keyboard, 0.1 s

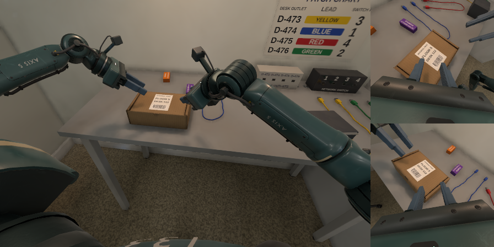R 12 270 451, -43 58 69, 65 -34 68, 40. L -150 279 510, 71 67 22, 31 -2 -95, 40. Base. Camera 413, 0 65 76, 100 0 0

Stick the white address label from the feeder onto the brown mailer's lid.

L> a13 r8 w6
